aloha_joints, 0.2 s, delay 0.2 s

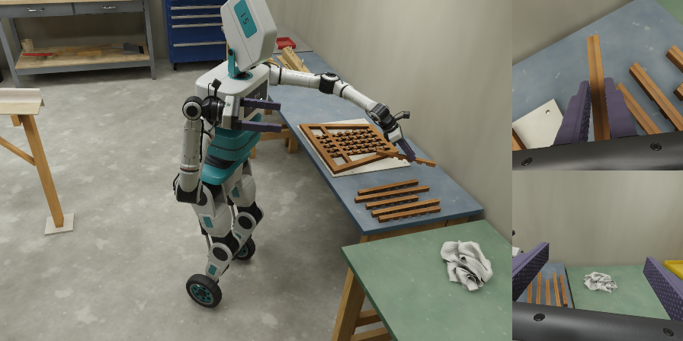R joints 34 56 46 128 -88 89 10, 392 -355 492, 90 43 -7, 43 -90 -1, 128. L joints 86 24 -89 54 -128 60 58, 777 276 114, 64 21 -74, 31 -95 0, 19. Torso joints 385. Base. Camera 845 -1442 1130, -35 73 -58, 89 45 4
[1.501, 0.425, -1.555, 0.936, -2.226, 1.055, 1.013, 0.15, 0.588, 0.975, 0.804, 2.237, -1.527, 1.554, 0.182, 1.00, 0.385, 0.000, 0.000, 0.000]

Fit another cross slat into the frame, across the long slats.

[1.502, 0.538, -1.459, 0.824, -1.961, 0.911, 0.447, 0.00, 0.588, 0.976, 0.804, 2.238, -1.527, 1.554, 0.183, 1.00, 0.385, 0.000, 0.000, 0.000]
